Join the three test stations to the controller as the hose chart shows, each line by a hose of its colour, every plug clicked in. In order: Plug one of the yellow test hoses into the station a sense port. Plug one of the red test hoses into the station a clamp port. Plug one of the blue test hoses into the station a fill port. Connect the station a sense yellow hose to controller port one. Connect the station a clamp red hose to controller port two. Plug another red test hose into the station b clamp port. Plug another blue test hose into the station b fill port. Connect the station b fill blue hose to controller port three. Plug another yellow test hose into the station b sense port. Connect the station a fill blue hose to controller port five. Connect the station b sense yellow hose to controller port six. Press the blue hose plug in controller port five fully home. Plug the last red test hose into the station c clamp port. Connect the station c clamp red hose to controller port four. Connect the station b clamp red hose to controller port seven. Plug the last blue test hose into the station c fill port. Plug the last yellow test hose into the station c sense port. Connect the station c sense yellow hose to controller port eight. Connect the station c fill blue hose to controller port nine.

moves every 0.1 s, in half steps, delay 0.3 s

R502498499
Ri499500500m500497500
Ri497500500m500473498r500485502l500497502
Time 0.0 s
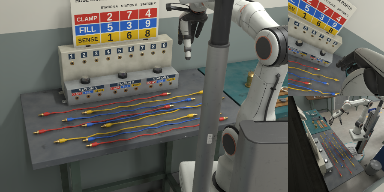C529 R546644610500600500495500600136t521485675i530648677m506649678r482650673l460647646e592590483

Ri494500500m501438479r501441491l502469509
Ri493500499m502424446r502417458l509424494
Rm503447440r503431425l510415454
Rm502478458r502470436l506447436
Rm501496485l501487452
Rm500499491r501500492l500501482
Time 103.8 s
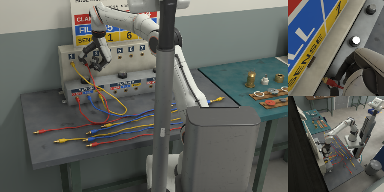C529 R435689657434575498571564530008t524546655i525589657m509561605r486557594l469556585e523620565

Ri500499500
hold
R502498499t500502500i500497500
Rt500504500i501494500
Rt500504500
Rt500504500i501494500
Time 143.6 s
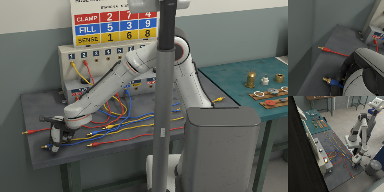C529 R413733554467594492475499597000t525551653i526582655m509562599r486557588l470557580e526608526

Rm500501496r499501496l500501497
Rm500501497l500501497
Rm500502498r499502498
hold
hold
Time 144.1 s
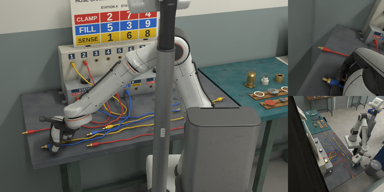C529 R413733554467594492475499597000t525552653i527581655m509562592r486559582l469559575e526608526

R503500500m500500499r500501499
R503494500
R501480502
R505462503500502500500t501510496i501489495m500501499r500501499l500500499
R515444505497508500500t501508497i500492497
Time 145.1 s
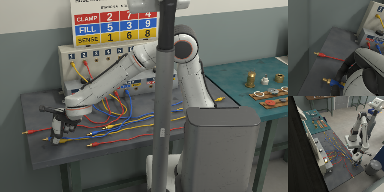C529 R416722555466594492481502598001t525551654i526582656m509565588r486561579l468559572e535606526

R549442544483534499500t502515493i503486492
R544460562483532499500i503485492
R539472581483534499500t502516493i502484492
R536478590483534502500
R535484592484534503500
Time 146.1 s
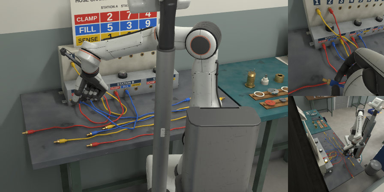C529 R438697585457589487540532586000t524552654i526581656m509564589r486561579l468559572e550603528

R535484589489536509500
R535484589491534511500
R535484589491534511500
R532484589491534511500
R524488591494534511500
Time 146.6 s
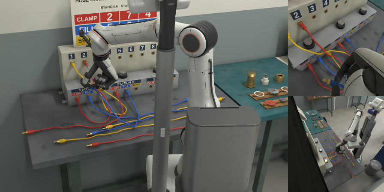C529 R446692610447584491561546564000t524552654i526581656m509564589r486561579l468559572e546604532

R517492592495534512500
R513496587495532512500
R510496587495530512500
R502500575498520510500
R496504562500512506500
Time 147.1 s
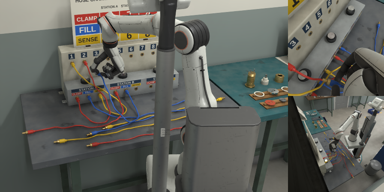C529 R452689635437578502572557539000t524552654i526581656m509564589r486561579l468559572e541606542

R493504541
R494502527501502502500
R498500513
R501498502t503514494i503487493
Rt503510496i502491495m500501499
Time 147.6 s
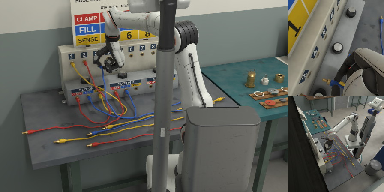C529 R452689654433574510573563524000t524552654i526581656m509564589r486561579l468559572e534611554

Rt502507498i501493497
R500498500
R496496511500502500500
R492494521
R491494524
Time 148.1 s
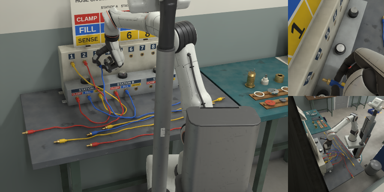C529 R451690656433573511573564524001t525551654i526581656m509564588r486561579l468559572e533611555

R495496518t502510496i502491496m500499501
R498498513t502511495i502490495l501500501
R498498510t502510495i502491495l501500500
R497498508t502507497i501493496
R498496507
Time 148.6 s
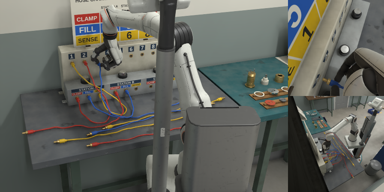C529 R449689661433573511574564523001t525551655i526581656m509564588r486561579l468559572e530614559

hold
hold
hold
R501498502
R498498507504498502500t502509496i502492495
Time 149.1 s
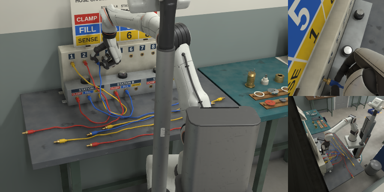C529 R448689664433573512574564523000t525551654i526581656m509564589r486561579l469559572e529615561

R496496514507494502500t502510496i502490495
R492494518t502513495i502488494
R490494519t503515493i503486493
R489494521t504517492i503484491
R489494518501498502500t504518491i504482490
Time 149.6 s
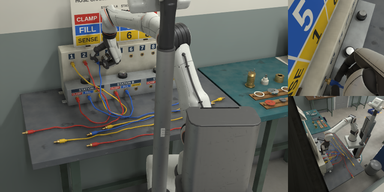C529 R447689665432572512572563527000t525551654i526581656m509564589r486561579l469559572e529615561

R490492516t504519490i504480489
hold
hold
hold
hold
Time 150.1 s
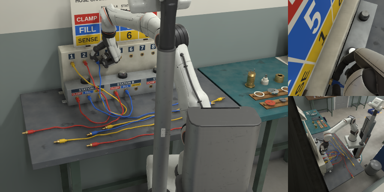C529 R446688668432572512572564526000t522554653i528583657m509564589r486561579l469559572e528617564

R502500496
R508502491
R508502491
hold
R500500497
R498498501
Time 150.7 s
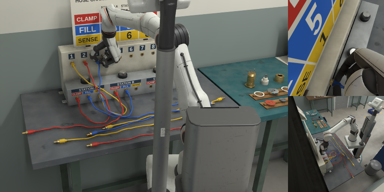C529 R446689668432572512572564528000t522553653i526582656m509564589r486561579l469559572e528616563

R498498504
hold
R502498499
R503500497t504515493i503484492
Rt501505498i501494498
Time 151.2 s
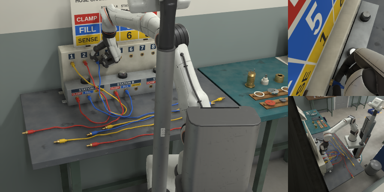C529 R446689668432572512572564527000t521553653i526582656m509564589r486561579l469559572e528617563

Rt500499500i500501500
Rt500499500
R500500497t500498500i499502500
Rt500498500i499503500
Rt500496500i499504500
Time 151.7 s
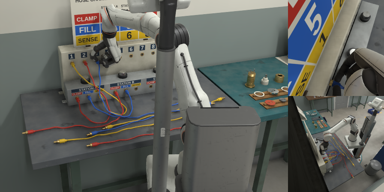C529 R447689668432572512572564528000t521551654i526582657m509564589r486561579l469559572e528617563

Ri500504500
Ri500502500
Rt502499501m500498507r500498506l501498505
Rt503499501m500497510r500498505l500498504
Rm500498511r500497509l501497508
Rm500500508r500499506l500499504
